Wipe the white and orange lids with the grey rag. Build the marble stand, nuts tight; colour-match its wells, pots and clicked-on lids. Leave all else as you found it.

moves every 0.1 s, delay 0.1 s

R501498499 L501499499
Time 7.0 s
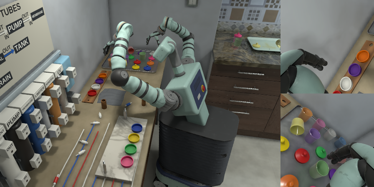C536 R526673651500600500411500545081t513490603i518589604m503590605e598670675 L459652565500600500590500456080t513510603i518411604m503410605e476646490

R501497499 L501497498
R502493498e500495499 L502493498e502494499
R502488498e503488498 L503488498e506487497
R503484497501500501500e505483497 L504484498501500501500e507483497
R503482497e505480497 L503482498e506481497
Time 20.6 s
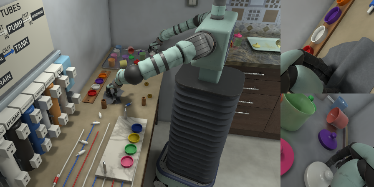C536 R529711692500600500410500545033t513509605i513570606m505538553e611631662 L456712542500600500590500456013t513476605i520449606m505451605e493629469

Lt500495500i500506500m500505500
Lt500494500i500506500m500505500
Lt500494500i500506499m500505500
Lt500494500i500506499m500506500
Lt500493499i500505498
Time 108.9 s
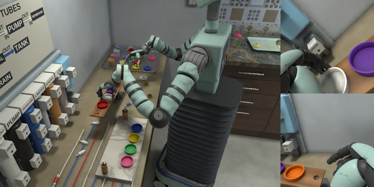C536 R487665558472562426407500536047t513498604i513580605m505537562e571679620 L456680495501600506598500482051t512493604i520429605m506429605e521664436

L512495450499499500500t503464491i498516498m500519496e534495475
L512495450t502469493i498514498m500517496
L511495450t502472495i498512499m500515497
L511495449t502475496i498511499m500514498
L512495449t502477497i498510499m500513498e531500490
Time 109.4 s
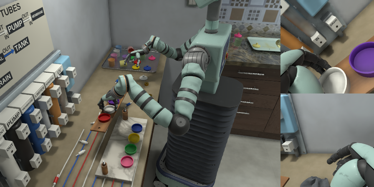C536 R487665558472562426407500536047t513498604i513580605m505537562e571679620 L462679467501600505598500482051t512493604i520429606m506429605e540662423

L512496450m500512498e528502494
L511498450t502473495i499512499m500514497e525502495
L511502452500499500500t503466492i499515498m500518496
L510507458t503460489i498519497m500521495
L507511471t504459488i498520497m500522494
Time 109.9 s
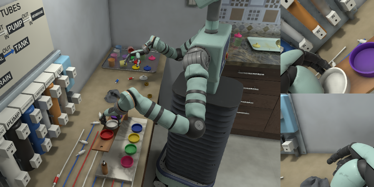C536 R487665558472562427407500536047t513498604i513580605m505537562e571679620 L467679440500600506599501483051t513493604i520429605m506429605e555663420

L505513485
L502507495t503461489i498518497m499521495
L501501500t503464491i498517498m499519496
Lt502468493i498514498m499517496
Lt502471495i498513499m500516497
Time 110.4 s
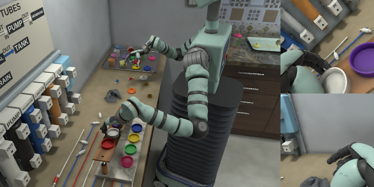C536 R487665558472562427407500536047t513498604i513580605m505537562e571679620 L468684434501600506599500483051t513493604i520429605m505429605e559665421

Lt502475496i498511499m500514497
L502498500505499499500t501476496
L502499500509499497500i499510499m501513497
L501500500507500498500t502471495i499513499m501515497
L501502500t502466492i498516498m500518496
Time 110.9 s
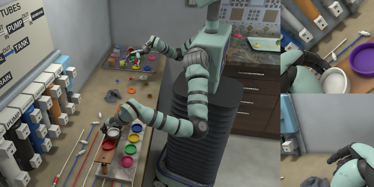C536 R487665558472562427407500536047t513498604i513580605m505537562e571679620 L469684434503599513599499484051t513493604i520429605m505429605e559665420

L501503500500500500500t503463491i498518498m500519496
L502503500
L502503501i498517498
L501503501
L501503500t503465492i498516498
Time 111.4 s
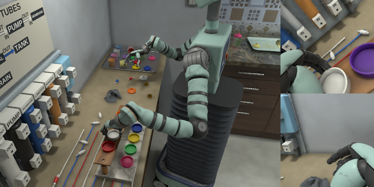C536 R487665558472562427407500536047t513498604i513580605m505537562e571679620 L469687434503599514599499484051t512493604i520430606m506429605e559666421

L502503500e500506504
L502503501
L501503501t502467492i498515498m500517496
L501503501
L501503501
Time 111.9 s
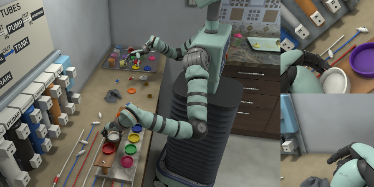C536 R487665558472562427407500536047t513498604i513580605m505537562e571679620 L469690434503599514599499484051t512493604i520429606m506429605e559668423

L502503500
L502503500t502468493i498514498
hold
Lt502470494m500517497
hold
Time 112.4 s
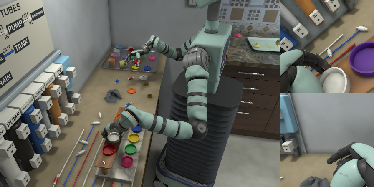C536 R487665558472562427407500536047t513498604i513580605m505537562e571679620 L469692434503599514599500484051t513493604i520429605m506428605e560670424

Lt502471494m500516497
L501498500500500500500
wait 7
Lt501472495i498513499m500515497
Lt500486499i499506500m500507499
L502500500t500501500i500499500m500500501
L502501500m500499500
L501501500500500499500t500501500i500499500m500498500
R501499500 Lt500502500i500498500m500498500
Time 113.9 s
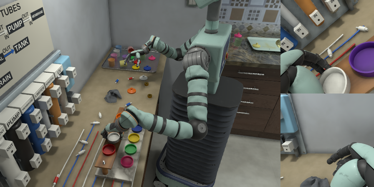C536 R487665558472562427407500536047t513498604i513580605m505537562e571679620 L469692434502599514599500484055t513495604i520427605m506427605e560670424

Lt500503500i500497500m500496501
Lt500510500i500491500m500490501
Lt500511499m500487500
Li500496500m500486500
Lt500501500m500495500
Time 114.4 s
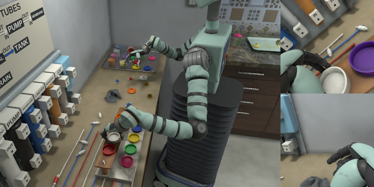C536 R487665558472562427407500536047t513498604i513580605m505537562e571679620 L469692434503599514599499484071t513503604i520419606m506419606e560670424

L502498501t500497501m500503500
L502497501m500506500
L502493501m500505500
L502488501t500498500
L501482500
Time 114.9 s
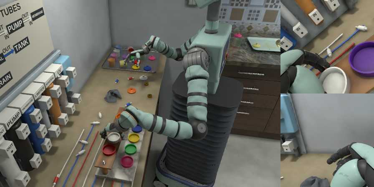C536 R487665558472562427407500536047t513498604i513580605m505537562e571679620 L469692434504599514599499484072t513503605i520419606m506418605e560669423

L501477500
L501477501
L501482501
L501489500
L502494500
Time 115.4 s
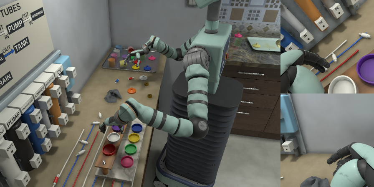C536 R487665558472562427407500536047t513498604i513580605m505537562e571679620 L469682434504599514599499484070t513502605i520419606m506419605e558663419

hold
hold
L501497501
L501490503500501500500t500494500i500505500m500506500
L503482507500503501500t500488500i500511500m500512500e496494497
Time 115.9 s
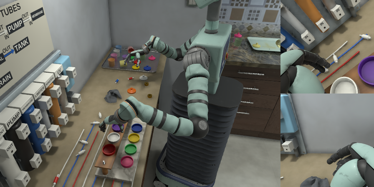C536 R487665558472562427407500536047t513498604i513580605m505537562e571679620 L469680434504599514599499484070t513502605i520419606m506419605e558662419

L505480519499509502500t500488500i500511500m500512500e496495498
L508483533499516503500t500497500i500501500m500502500e495496498
L510492543499521503500t501483498i499507499m500508498e494502502
L511503548499524503500t500498500i500504500m500503500e492509506
L511509549500525503500t501487499i499508500m500508499e491511508
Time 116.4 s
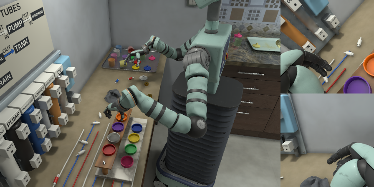C536 R487665558472562427407500536047t513498604i513580605m505537562e571679620 L472674450503599511591502458041t513486604i520431605m506432605e556660418

L511512549500524503500t499505500i500501500m500500501e490513510
L512513549499524503500i500499500e488513511
L514513549499524503500e487513511
L515513548500524502500t500503500e485512512
L515512548500524502500e483511513
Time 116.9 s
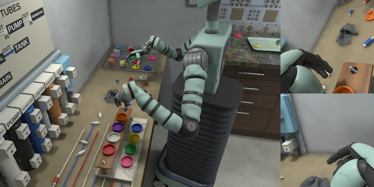C536 R487665558472562427407500536047t513498604i513580605m505537562e571679620 L478681476502600508563505422042t512488604i520433605m506434605e550666423

L516512548499524502500e482511515
L518513548499524502500e481512516
L519513547499524502500e480511518
L521512546499523502500e480512519
L523511546500522501500e480512521
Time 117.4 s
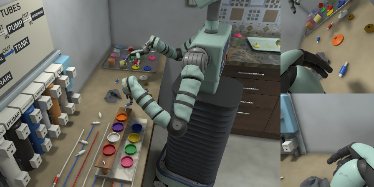C536 R487665558472562427407500536047t513498604i513580605m505537562e571679620 L487689502501600504522504403042t513488604i520433605m506433605e540672431

L524512545499522501500e480512524
L527511543499522501500e481511526
L530511542499521501500e483512527
L532511541499520501500e486512528
L534510538499519500500e489512529
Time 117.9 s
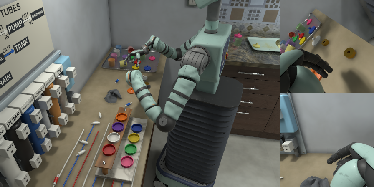C536 R487665558472562427407500536047t513498604i513580605m505537562e571679620 L501697526500600501482501402042t513488604i520433605m506433605e530679444

L534512534500517500500
L532515530500515500500
L522515521500510500500
L512513511500505500500
L506507504500502500500
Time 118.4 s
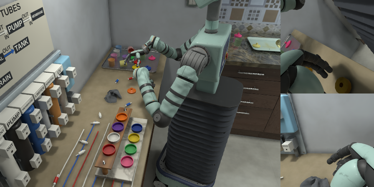C536 R487665558472562427407500536047t513498604i513580605m505537562e571679620 L515704540500600500457500410042t513488604i520433605m506433605e527685457

hold
L501499500
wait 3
L500499500
hold
hold
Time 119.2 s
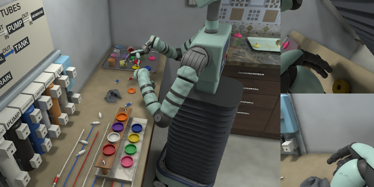C536 R487665558472562427407500536047t513498604i513580605m505537562e571679620 L516706541500600500456500410042t513488604i520433605m506433605e528686458

hold
L501502501
L501506501e507505503
L502508500e509506503
L502509500
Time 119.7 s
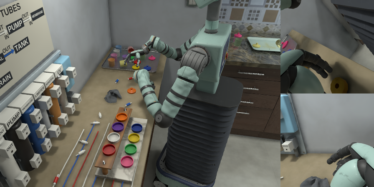C536 R487665558472562427407500536047t513498604i513580605m505537562e571679620 L516708542500600500456500410042t513488604i520433605m506433605e530687459

L501507500
L501504500
hold
L501500500
hold
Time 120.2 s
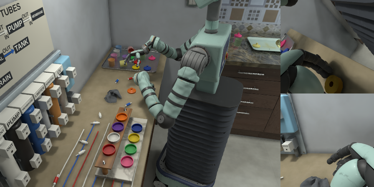C536 R487665558472562427407500536047t513498604i513580605m505537562e571679620 L516711542500600500456500410042t513488604i520433605m506433605e532688459

hold
Lt500497500i500503500m500503500
Lt500495500i500505500m500505500
L501498500t500495500i500505500m500505500
Lt500496500i500505500m500505500
Lt500496500i500505500m500505500
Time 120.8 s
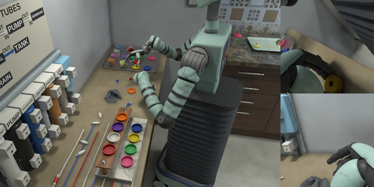C536 R487665558472562427407500536047t513498604i513580605m505537562e571679620 L516712542500600500456500410033t513484604i520437605m506438605e532688459

Li500506500m500505500
Lt500497500i500506500m500505500
Lt500496500i500506500m500505500
Lt499500500i500501500m500501500
Lt500493499i500503499m500502499
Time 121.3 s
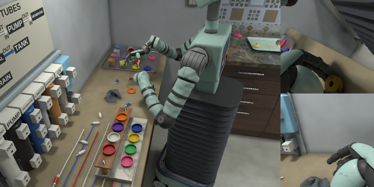C536 R487665558472562427407500536047t513498604i513580605m505537562e571679620 L516711542500600500456500410025t513482604i520444606m506444606e532688459

Lt501487497i499505498m499505497
Lt502483496i499507498m499507497
Li499507498
Lt502484496i499509498m500508498
hold
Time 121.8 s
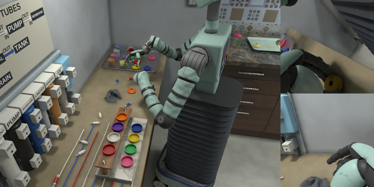C536 R487665558472562427407500536047t513498604i513580605m505537562e571679620 L516712542500600500456500410022t513480604i520444605m505445605e532688459

hold
hold
hold
L501489500
L500478499
L496470494500499500500e482488494
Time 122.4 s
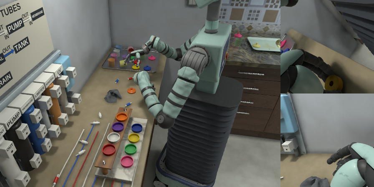C536 R487665558472562427407500536047t513498604i513580605m505537562e571679620 L516710541500600500456500410022t513480604i520445606m505445605e531688459

L491466487500496500500e482485488
L484470477500493500500e487482479
L478477469500492500500e495481472
L475484462500490500500e505482468
L474489457500489500500e512484467
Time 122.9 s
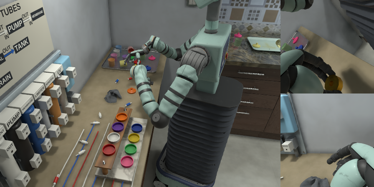C536 R487665558472562426407500536047t513498604i513580605m505537562e571679620 L510696534500600500463500407022t513480604i520445606m505445605e524679450

L476490455500488500500e516484468
L479490453499487500500e519484469
L481491452499487500500e522485472
L481491452499487500500e522486476
L482490452499487500500e521486479
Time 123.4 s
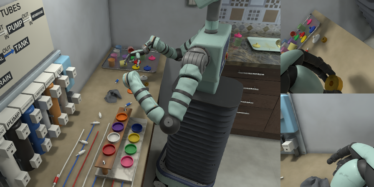C536 R487665558472562427407500536047t513498604i513580605m505537562e571679620 L495689506500600501487501401022t513480604i520445606m505445605e534670432

L483490451499487500500e521488481
L483491450499486500500
L484491451499486500500
L484490451499487500500e515490489
L485490450499487500500e513492492
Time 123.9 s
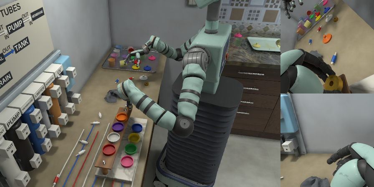C536 R487665558472562427407500536047t513498604i513580605m505537562e571679620 L486685482500600501510501400022t513480604i520445606m505445605e545663422

L485491450499486500500
L485491450499486501500
L485490449499486501500
L486490449499487500500e501492495
L486491450499487500500
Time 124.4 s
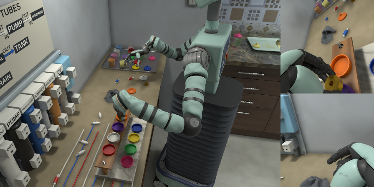C536 R487665558472562426407500536047t513498604i513580605m505537562e571679620 L476679451500600501537501407022t513480604i520445606m505445605e550657417

L486491450499486500500
L486490449499486500500
L487491449499486500500
L487494449499486500500
L487498450499486500500e484493502
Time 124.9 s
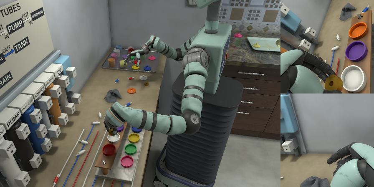C536 R487665558472562427407500536047t513498604i513580605m505537562e571679620 L468675426500600501557501418022t513480604i520445606m505445605e547651415

L488508453499487500500
L490516460498489500500
L494520475498493500500
L499519489499496500500
L502512497
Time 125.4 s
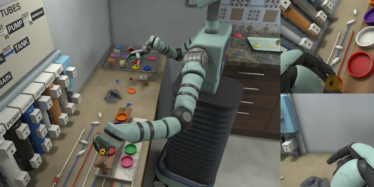C536 R487665558472562427407500536047t513498604i513580605m505537562e571679620 L461678402500600501574501432022t513480604i520445606m505445605e539649417

hold
L502499500499500500500
hold
hold
L501500500500500501500
